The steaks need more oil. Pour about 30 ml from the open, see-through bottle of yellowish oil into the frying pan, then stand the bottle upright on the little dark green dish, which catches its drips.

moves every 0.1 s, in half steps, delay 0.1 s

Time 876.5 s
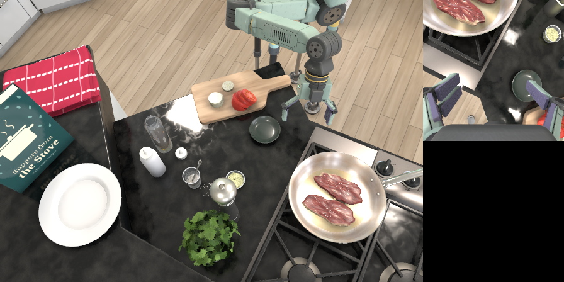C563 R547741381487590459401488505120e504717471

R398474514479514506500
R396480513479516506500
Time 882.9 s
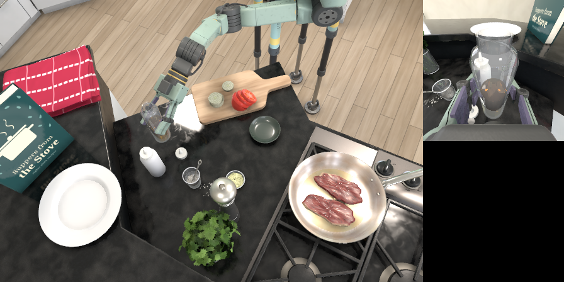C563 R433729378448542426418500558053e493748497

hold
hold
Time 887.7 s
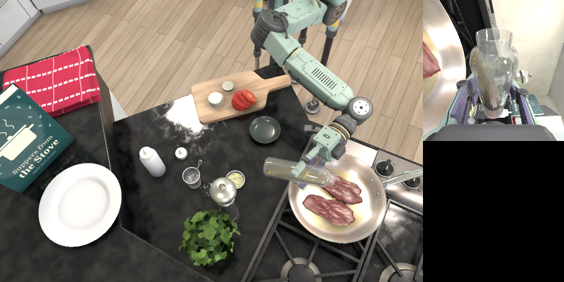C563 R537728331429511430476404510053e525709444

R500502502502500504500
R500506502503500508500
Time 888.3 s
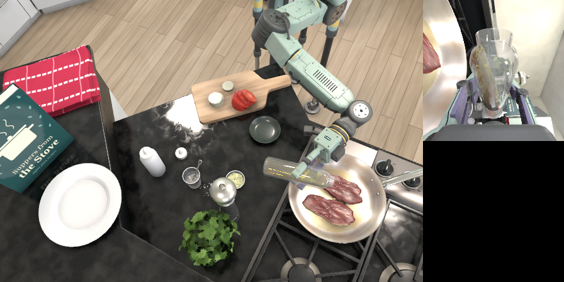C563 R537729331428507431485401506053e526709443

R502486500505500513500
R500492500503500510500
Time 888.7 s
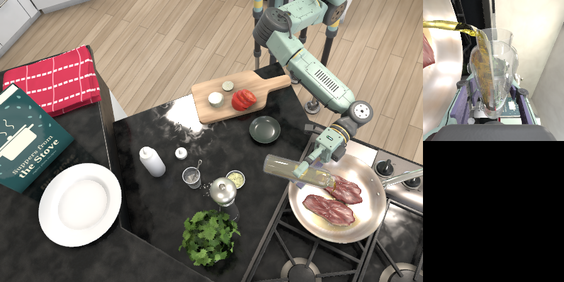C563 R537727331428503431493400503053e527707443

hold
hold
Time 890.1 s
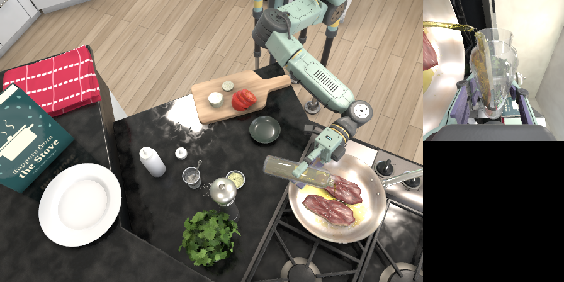C563 R538729331428506431486401505053e527708443

R500490500490500479500
R498490502493500485500
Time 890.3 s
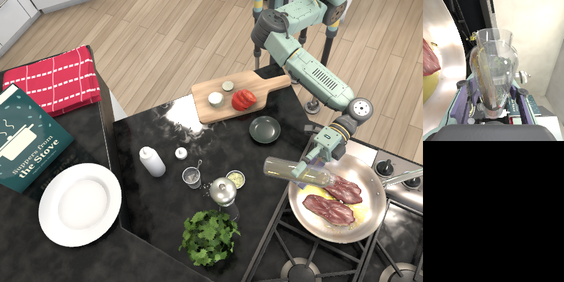C563 R538728331429511430476403509053e526709444

R498488502494500481500
R498480502491500475500
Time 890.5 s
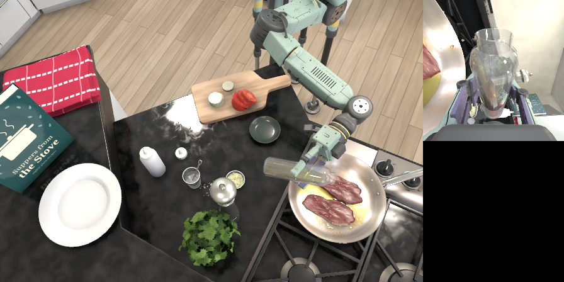C563 R537727331430513430471405511053e525709444

R496476502487500471500e485512509
R496476502487500467500e483516508
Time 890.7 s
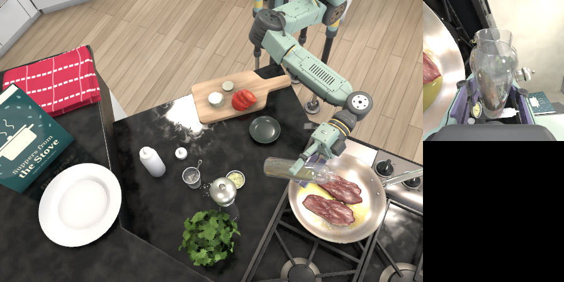C563 R537725331431518430461409515053e524710445

R494480501488500465500
R494480501485500466500
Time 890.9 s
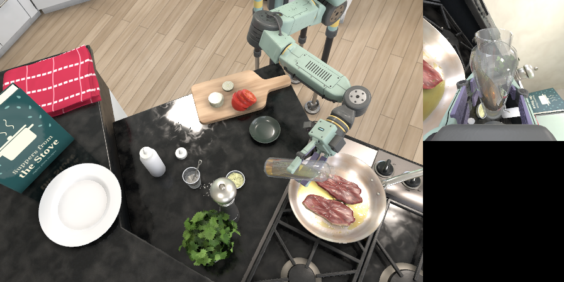C563 R537722331434523428449416519053e522712446

R492480503485500468500
R493482505487500467500
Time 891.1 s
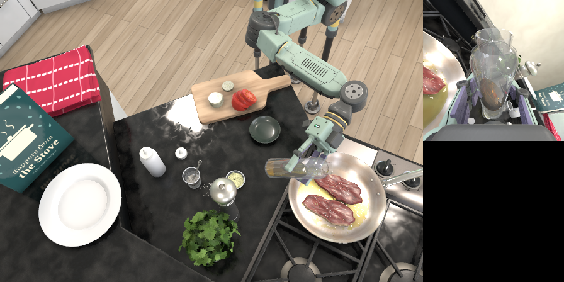C563 R536720332437527427439424524053e520713447

R490486517487498467500
R487488533487498467500
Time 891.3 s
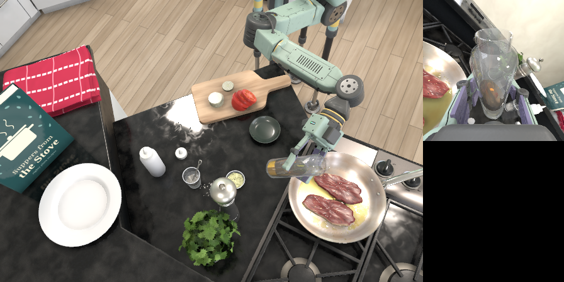C563 R535719332441532426430434527053e518714448

R480492556487496467500e448532553
R476494578489494467500
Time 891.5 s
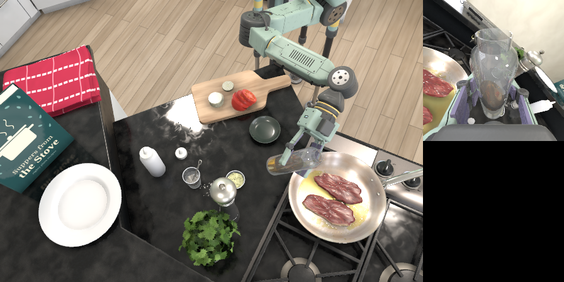C563 R533717339448536423420448529053e511718455

R470500593489494467500
R470504599491494469500
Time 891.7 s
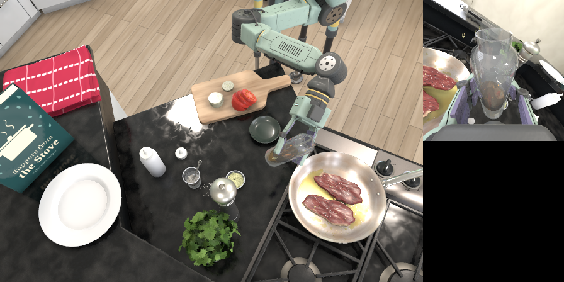C563 R531717346453539421415457529053e508720460

R469512601491492469500e446568597
R467518603491492467500
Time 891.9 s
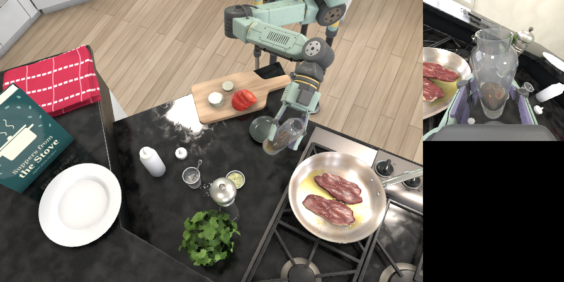C563 R528718357460541418410468528053e502725470

R470524599491492469500
R472528596491494471500
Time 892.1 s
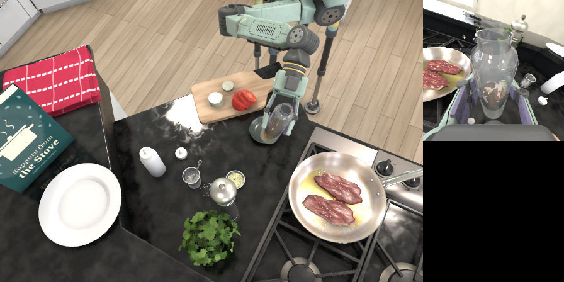C563 R524720368468542415406481527053e496734481

R476536580493494475500
R482544558496496481500
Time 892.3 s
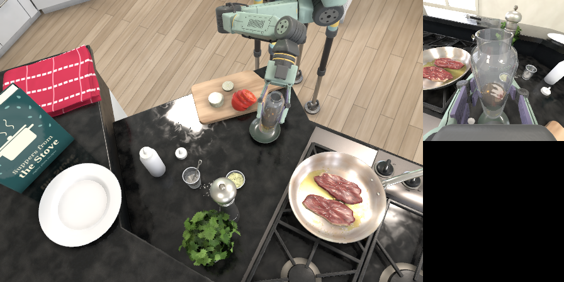C563 R521723378474542413404492525053e493742492

R491552533499498488500e500568542
R496552516499498494500
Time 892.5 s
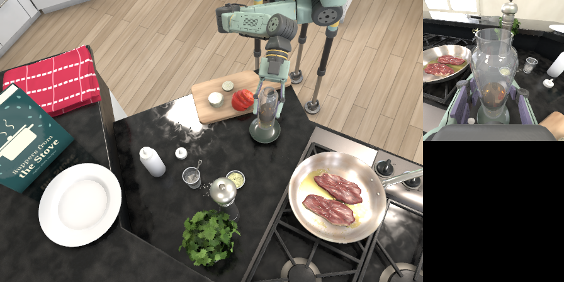C563 R519729384478542412403499523053e493754502

R500542504
R500526500
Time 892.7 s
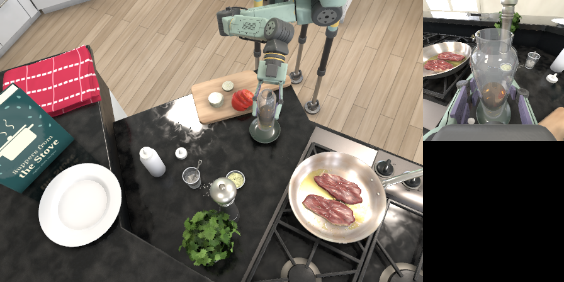C563 R519734385479542411403500523053e494759503

hold
R500504502502500500500
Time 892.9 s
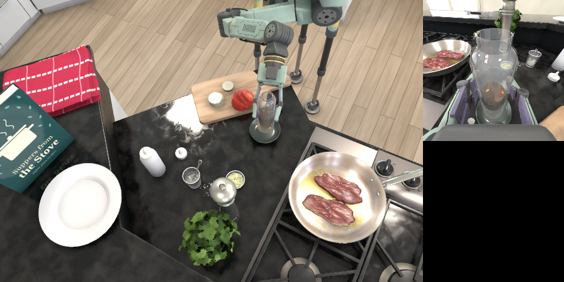C563 R519736384479542412403500523053e494760504

hold
hold
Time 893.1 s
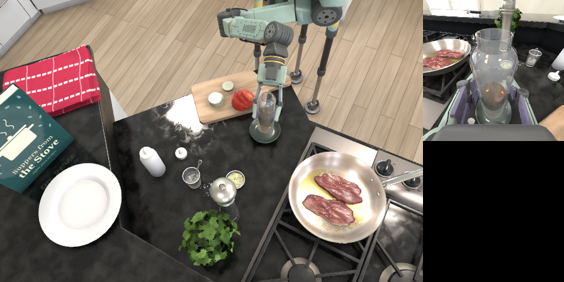C563 R519736385479542412403500523053e494760504

hold
hold
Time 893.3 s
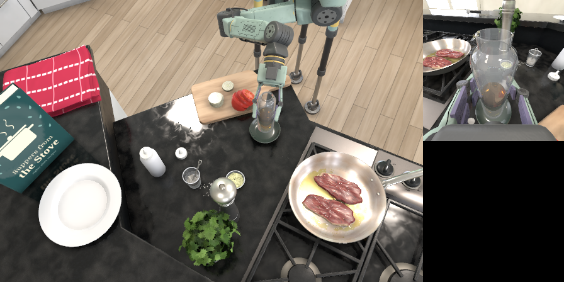C563 R519736385479542412403500523053e494760504

hold
hold
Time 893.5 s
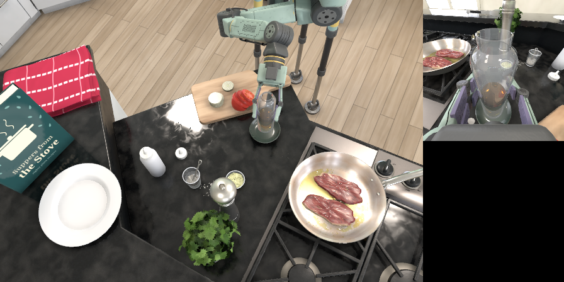C563 R519736385479542412403500523053e494760504

hold
hold
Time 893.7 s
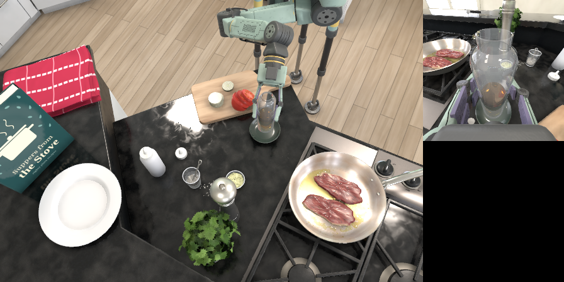C563 R519736385479542412403500523053e494760504

hold
hold
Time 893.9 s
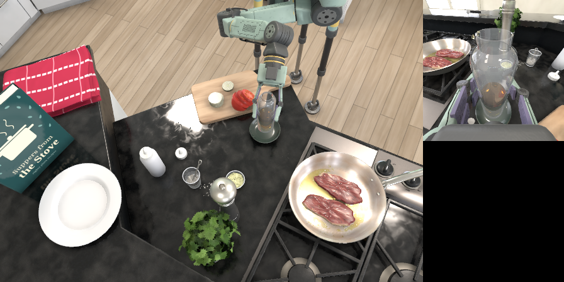C563 R519736385479542412403500523053e494760504

hold
hold
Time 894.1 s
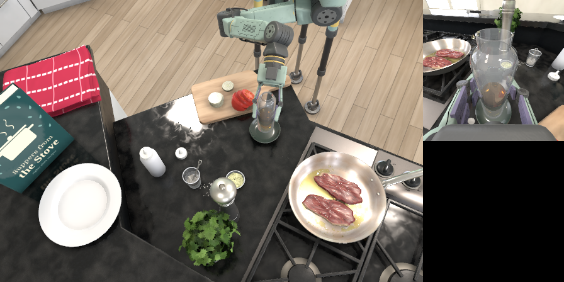C563 R519736385479542412403500523053e494760504

hold
hold
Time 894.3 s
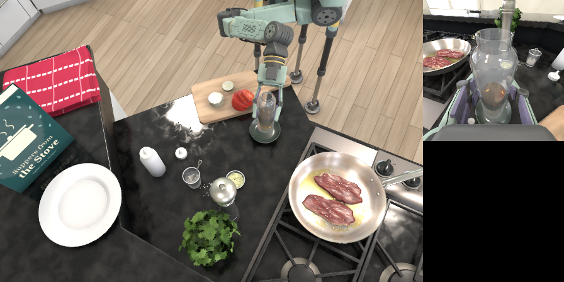C563 R519736385479542412403500523053e494760504

hold
hold
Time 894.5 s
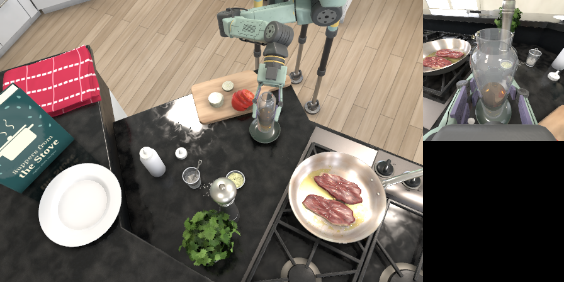C563 R519736385479542412403500523053e494760504

hold
hold
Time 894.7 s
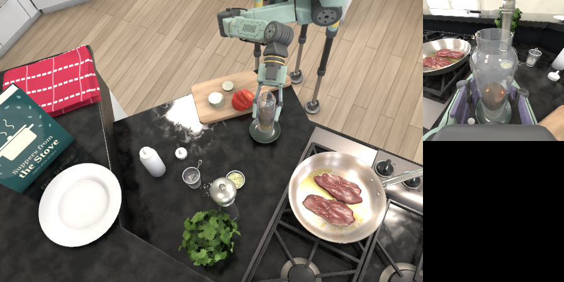C563 R519736385479542412403500523053e494760504

hold
hold
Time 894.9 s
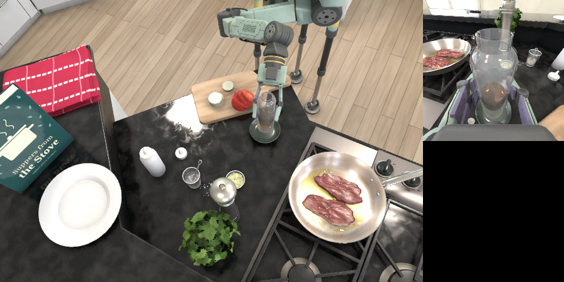C563 R519736385479542412403500523053e494760504

hold
hold
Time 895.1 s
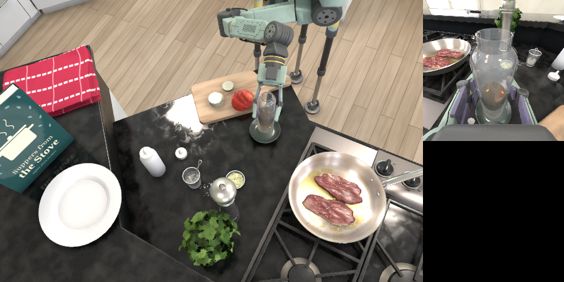C563 R519736385479542412403500523053e494760504

hold
hold
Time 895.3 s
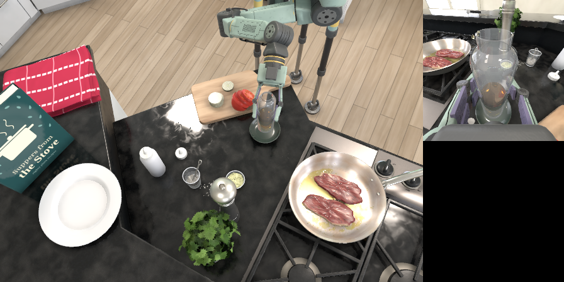C563 R519736385479542412403500523053e494760504

hold
hold
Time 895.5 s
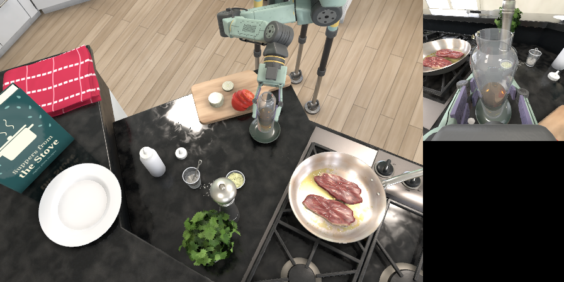C563 R519736385479542412403500523053e494760504

hold
hold
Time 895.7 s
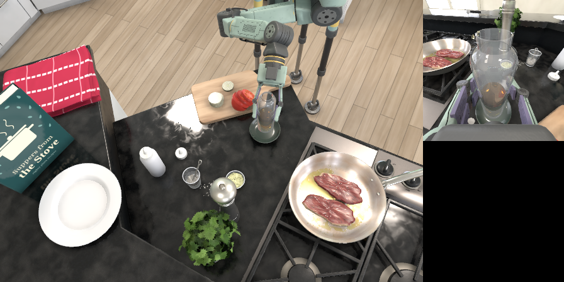C563 R519736385479542412403500523053e494760504

hold
hold
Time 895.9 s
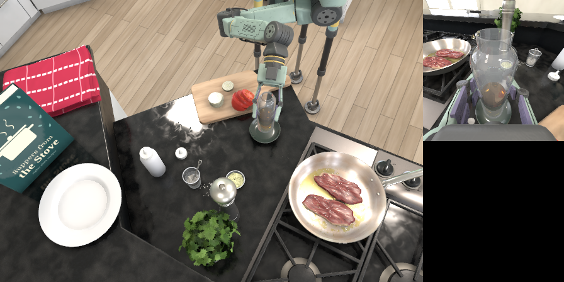C563 R519736385479542412403500523053e494760504

hold
hold
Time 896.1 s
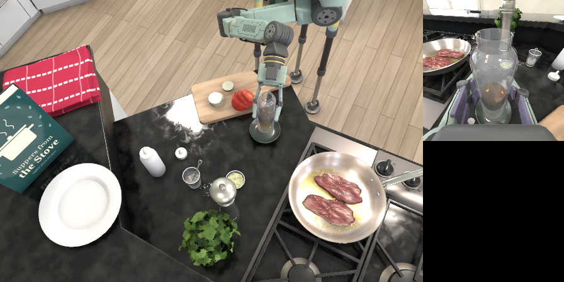C563 R519736385479542412403500523053e494760504

hold
hold
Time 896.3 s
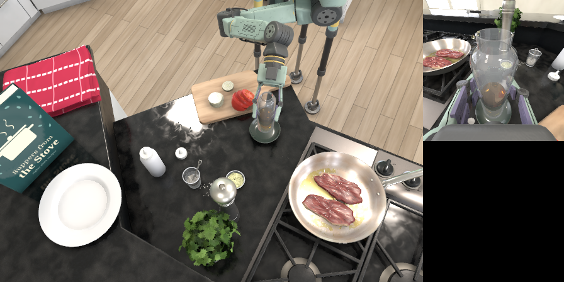C563 R519736385479542412403500523053e494760504

hold
hold
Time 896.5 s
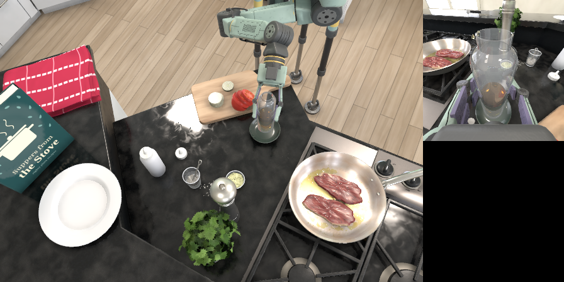C563 R519736385479542412403500523053e494760504

hold
hold
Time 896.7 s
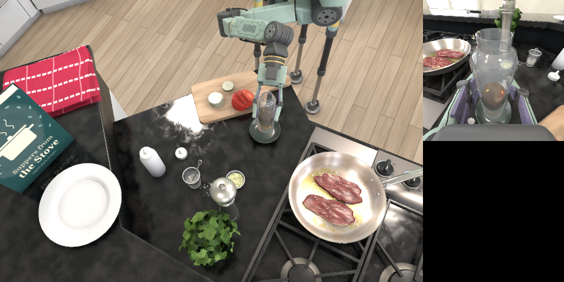C563 R519736385479542412403500523053e494760504

hold
hold
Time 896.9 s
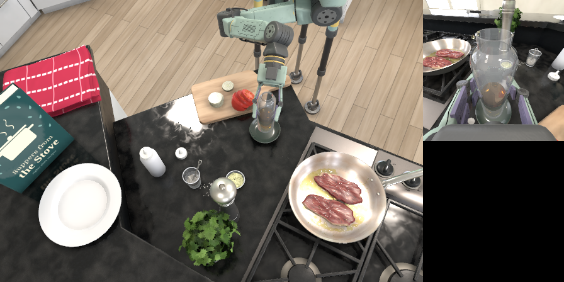C563 R519736385479542412403500523053e494760504

hold
hold
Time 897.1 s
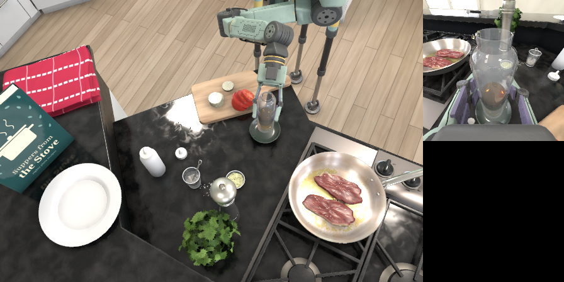C563 R519736385479542412403500523053e494760504

hold
hold
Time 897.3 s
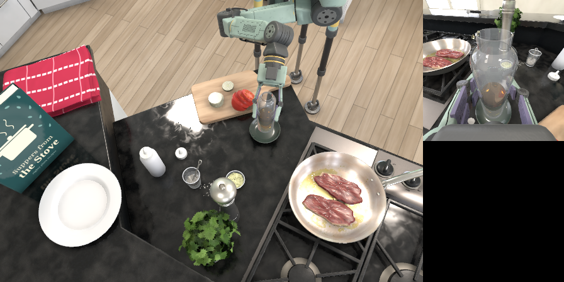C563 R519736385479542412403500523053e494760504

hold
hold
